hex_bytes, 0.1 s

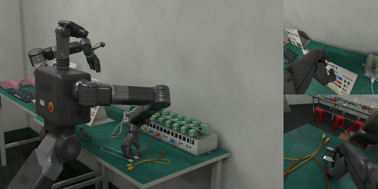R -24 781 1731, 29 91 -28, -68 0 -73, 5, tips 19 32 105, 18 60 106, 7 44 73, -10 40 65, -22 40 59. L -274 455 2360, 27 96 -11, -4 -10 -99, 13, tips 17 -27 107, 17 -67 108, 7 -43 74, -10 -40 66, -22 -40 59. Base. Camera 776, 0 25 97, 100 -1 0

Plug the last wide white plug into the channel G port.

800800800800800800FFF8008008008008008008008008008008007F2800800800800800800800800800DC0800800800800800800800800800800800800800800800800800800
